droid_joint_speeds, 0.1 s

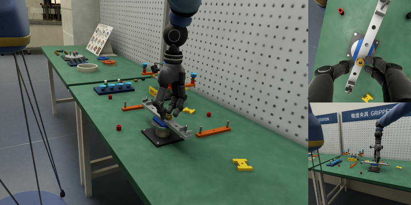R joints 89 69 -109 121 -73 -11 121, 564 -439 114, 0 -1 -100, 94 33 0, 27, tips 0 -26 176, 15 24 178, -15 23 177. Torso joints 837. Base. Camera 152 -1046 446, 46 80 -38, 88 -48 6

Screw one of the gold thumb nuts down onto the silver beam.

[0.13, 0.00, -0.16, 0.00, 0.07, 0.02, -1.80, 0.82, 0.000, 0.000, 0.000, 0.000, 0.000, 0.000, 0.000, 0.000, 0.000, -0.001, 0.000, 0.000, 0.00]
